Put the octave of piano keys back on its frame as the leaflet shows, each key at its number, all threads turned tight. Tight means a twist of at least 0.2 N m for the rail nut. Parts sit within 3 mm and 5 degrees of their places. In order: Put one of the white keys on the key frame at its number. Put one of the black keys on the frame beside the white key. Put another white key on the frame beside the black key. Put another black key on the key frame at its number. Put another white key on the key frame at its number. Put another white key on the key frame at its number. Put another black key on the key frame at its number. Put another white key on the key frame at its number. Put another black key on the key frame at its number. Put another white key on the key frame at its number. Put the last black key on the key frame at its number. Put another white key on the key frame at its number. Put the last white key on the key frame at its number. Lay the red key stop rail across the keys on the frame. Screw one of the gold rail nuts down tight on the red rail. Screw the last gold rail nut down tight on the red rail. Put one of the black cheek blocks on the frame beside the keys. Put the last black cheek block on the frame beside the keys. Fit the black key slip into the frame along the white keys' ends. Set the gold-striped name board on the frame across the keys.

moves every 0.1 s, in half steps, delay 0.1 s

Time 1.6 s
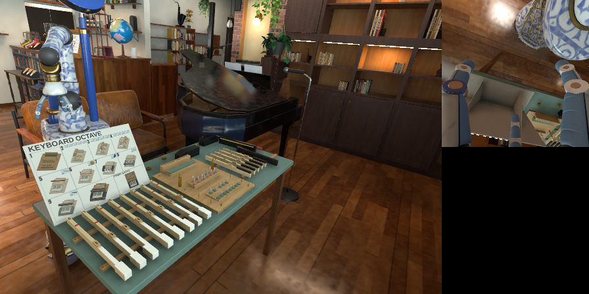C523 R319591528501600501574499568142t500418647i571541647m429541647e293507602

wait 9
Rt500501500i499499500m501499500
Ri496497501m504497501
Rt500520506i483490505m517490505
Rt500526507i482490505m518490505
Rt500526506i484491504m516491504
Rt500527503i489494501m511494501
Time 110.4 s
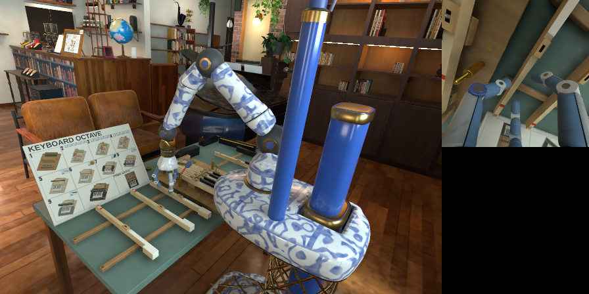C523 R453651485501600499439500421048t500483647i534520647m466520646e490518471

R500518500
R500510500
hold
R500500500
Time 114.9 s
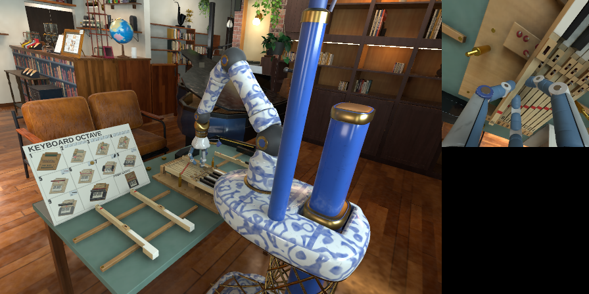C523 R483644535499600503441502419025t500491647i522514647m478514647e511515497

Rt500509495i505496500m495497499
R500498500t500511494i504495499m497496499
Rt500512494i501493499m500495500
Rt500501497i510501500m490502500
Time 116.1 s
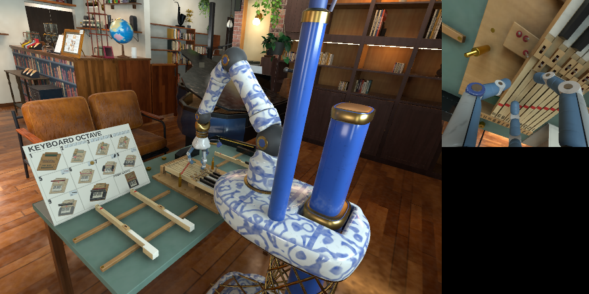C523 R483644535498600503441502420050t500483646i534524647m464520646e512515497

Ri501496499
Rt500499500
Ri502498500
hold
R500498500
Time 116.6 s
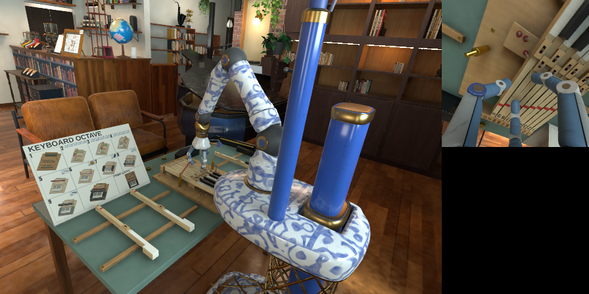C523 R483644535498600503441502420047t500483646i533520646m466519647e512515497

R502488500
R503476504
R518462520
R534456538
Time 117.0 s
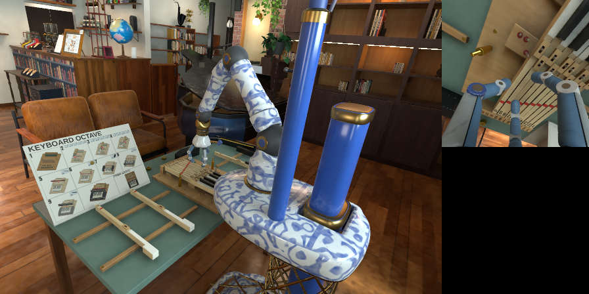C523 R484641536498600503441502419048t500483646i534519647m466519647e513514496

R553464559498500500500
R566482573
R571502581498502500500
R571516581498502498500e526528548
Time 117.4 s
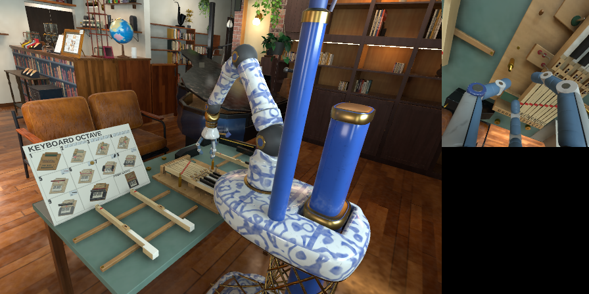C523 R495635549498600502441501420048t500483646i534519647m466519647e522512499

R571524579498502498500e524536549
R569528577e528540552
R569530577500502500500e532544550
R569530577e532546550
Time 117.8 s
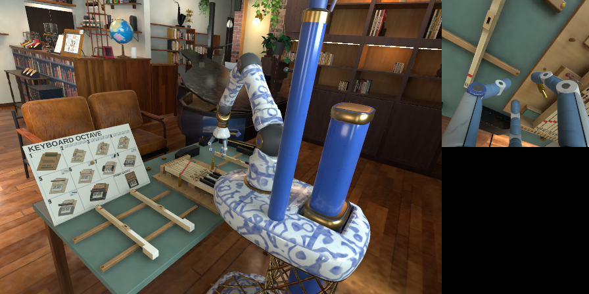C523 R510640566499600501440500420048t500483646i534519647m466519647e528519510

R564528570500500500500
R555524559500500500500
R539516543
R525510527
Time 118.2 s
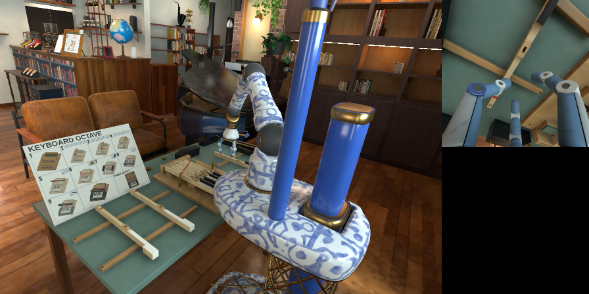C523 R523646579499600499439499421048t500483646i534519647m466519647e535529519

R510504513500502498500
R503500504
R500500500500500500500
hold
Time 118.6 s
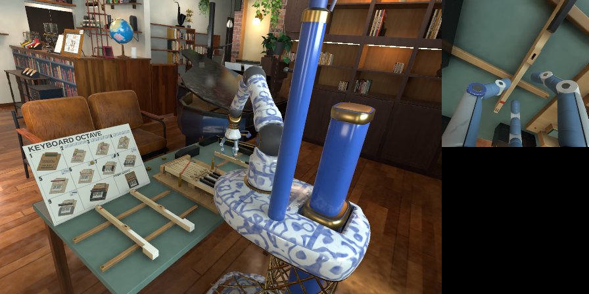C523 R525647582499600499439499421048t500483646i534519647m466519647e536532522

hold
R500506500
R500516498
R502526498
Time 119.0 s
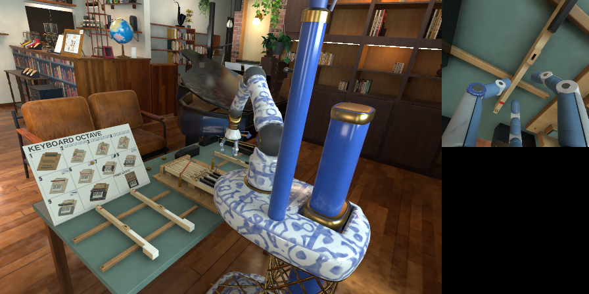C523 R525648582499600499439499421048t500483646i534519647m466519647e536532522

R502532498
R500528500
R500520500
R500510500
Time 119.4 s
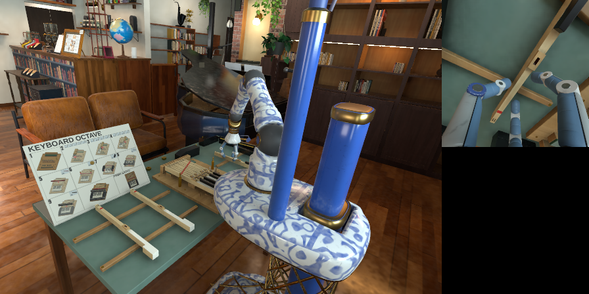C523 R525654582499600499439499421048t500483646i534519647m466519647e536536524

hold
hold
hold
Rt500511500i489494500m511494500
hold
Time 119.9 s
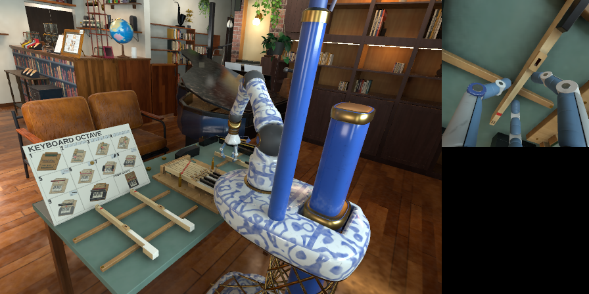C523 R525654582499600499439499421047t500483646i534519647m466519647e536537524

Rt500509499
Rt500504499
Rt500506497i495496499m505496499
Rt500509496i495495498m506494498
Rt500511495i494493498m506492498
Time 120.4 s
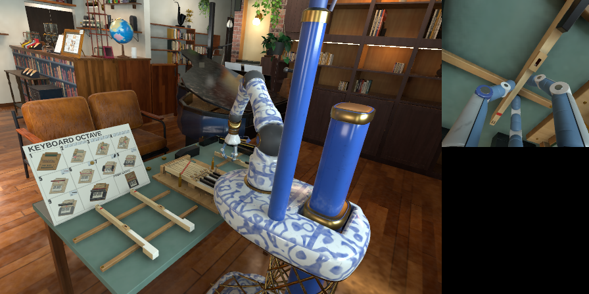C523 R525654582499600499439499421026t500491647i523515647m477515647e536536524

Rt500512494i495492498m505491498
Rt500513493i495491497m504490497
Ri496490497m504489497
hold
hold
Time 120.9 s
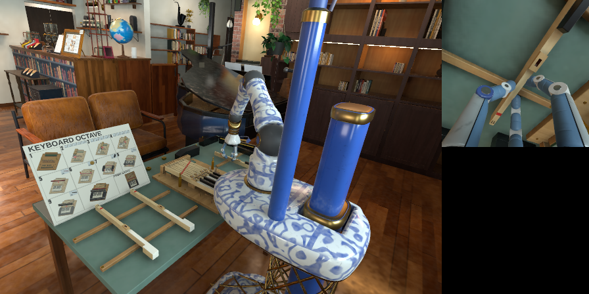C523 R525654582499600499439499421024t500492647i522514647m478514647e536537524

R500488500
R498472498
R490450487
R475438473
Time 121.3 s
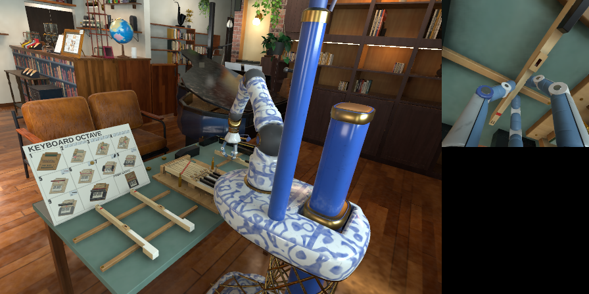C523 R525651581499600499439499421024t500492647i522514647m478514647e536535523

R455440454
R439452438
R432458427
R431462425
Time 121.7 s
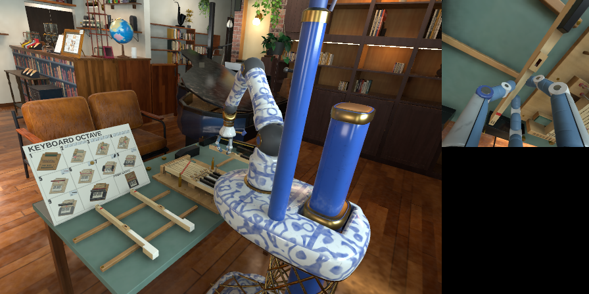C523 R515639571499600500439499421024t500492647i522514647m478514647e533523515

R431464425e462458445
R429470425498498500500
R427484422
R429500423
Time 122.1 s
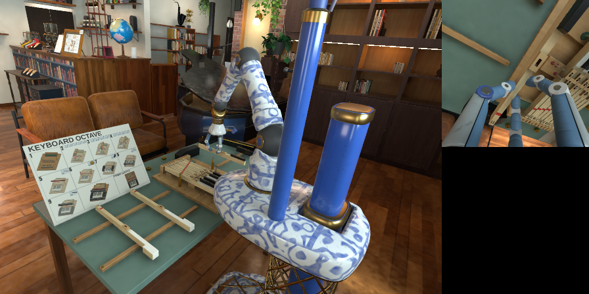C523 R500633555499600500439500420024t500492647i522514647m478514647e525514504

R436518430
R445526441
R459524457
R475516473
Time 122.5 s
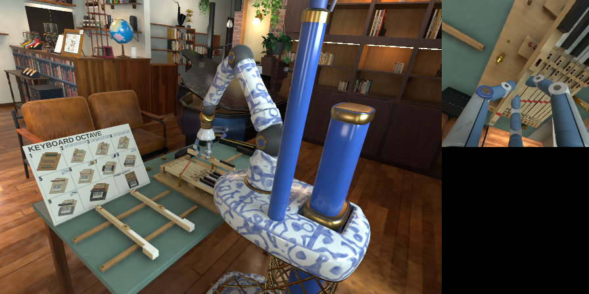C523 R487637541500600499439499420024t500492647i522514647m478514647e518513498

R490506487
hold
R500500500
hold
hold
